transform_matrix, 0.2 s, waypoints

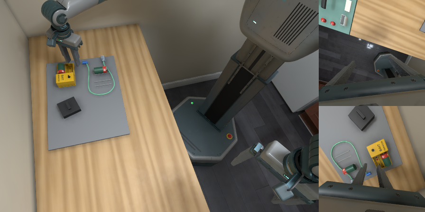R 603 -591 955, 2 0 -100, 45 -89 1, 38. L 520 258 1168, 0 0 -100, 0 -100 0, 128. Base. Camera 820 85 1739, -40 -27 -88, -71 70 11
right matrix: 0.895 0.446 0.018 0.603 0.446 -0.895 -0.003 -0.591 0.014 0.011 -1.000 0.955; gripper: 0.038
left matrix: 1.000 0.000 -0.002 0.520 0.000 -1.000 -0.002 0.258 -0.002 0.002 -1.000 1.168; gripper: 0.128
base: 0.000 0.000 0.000

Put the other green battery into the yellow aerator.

right matrix: 0.999 0.035 0.005 0.564 0.035 -0.999 0.000 -0.559 0.005 0.001 -1.000 0.953; gripper: 0.045
left matrix: 1.000 0.000 -0.003 0.521 0.000 -1.000 -0.002 0.258 -0.003 0.002 -1.000 1.168
